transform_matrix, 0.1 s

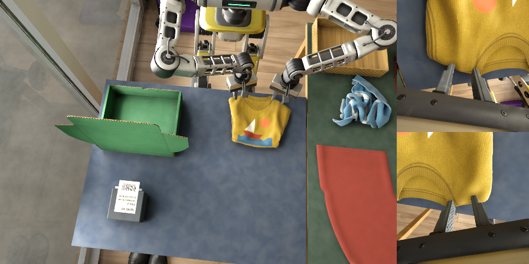R 313 50 26, 16 6 -99, 35 -94 -1, 32. L 321 210 27, 15 -5 -99, -39 -92 -1, 32. Base. Camera 855 -78 1220, -29 -3 -96, -8 100 0
right matrix: 0.922 0.352 0.158 0.313 0.346 -0.936 0.065 0.050 0.170 -0.005 -0.985 0.026; gripper: 0.032
left matrix: 0.908 -0.391 0.147 0.321 -0.388 -0.920 -0.054 0.210 0.157 -0.008 -0.988 0.027; gripper: 0.032
base: 0.000 0.000 0.000

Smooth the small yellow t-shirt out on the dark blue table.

right matrix: 0.922 0.353 0.158 0.313 0.347 -0.936 0.064 0.050 0.170 -0.005 -0.985 0.018
left matrix: 0.908 -0.391 0.147 0.321 -0.388 -0.920 -0.054 0.210 0.157 -0.008 -0.988 0.019
